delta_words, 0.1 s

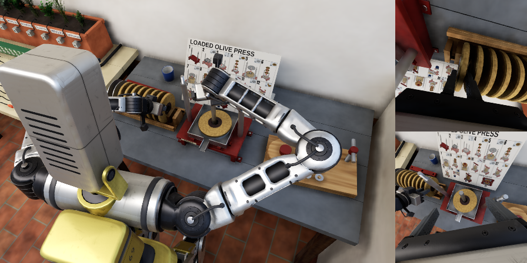R -10 658 623, -5 82 57, 100 0 10, 110. L -243 874 774, 27 76 59, -91 0 42, 22. Base. Camera 999, -8 81 59, 100 9 0

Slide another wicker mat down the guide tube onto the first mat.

R right 0 open 1 L right 0 close 22 B500500500
